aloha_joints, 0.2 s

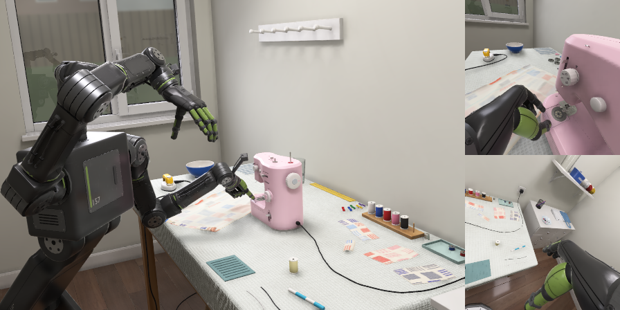R joints 136 7 -82 95 -80 98 -91, 355 66 464, 0 0 -100, 100 0 0, 96, tips 15 -12 123, 21 106 124, 4 106 125, -13 107 122, -28 104 102. L joints -10 27 42 112 -14 -88 105, 284 670 93, 51 41 -76, 62 -79 -1, 8, tips 16 -31 124, 15 -65 126, 6 -44 75, -10 -40 66, -21 -39 59. Torso joints 373. Camera 939 -1101 718, -37 90 -23, 93 36 -6
[-0.179, 0.477, 0.727, 1.955, -0.239, -1.537, 1.838, 0.08, 0.016, -0.031, 0.124, 0.015, -0.065, 0.126, 0.006, -0.044, 0.075, -0.010, -0.040, 0.066, -0.021, -0.039, 0.059, 2.373, 0.130, -1.434, 1.666, -1.399, 1.710, -1.582, 1.00, 0.015, -0.012, 0.123, 0.021, 0.106, 0.124, 0.004, 0.106, 0.125, -0.013, 0.107, 0.122, -0.028, 0.104, 0.102, 0.373]

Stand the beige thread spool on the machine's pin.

[-0.233, 0.429, 0.762, 2.098, -0.236, -1.611, 1.808, 0.14, 0.015, -0.024, 0.124, 0.015, -0.069, 0.125, 0.006, -0.043, 0.074, -0.010, -0.040, 0.066, -0.021, -0.039, 0.059, 2.373, 0.134, -1.433, 1.670, -1.398, 1.710, -1.582, 1.00, 0.015, -0.012, 0.123, 0.021, 0.106, 0.124, 0.004, 0.106, 0.125, -0.013, 0.107, 0.122, -0.028, 0.104, 0.102, 0.373]
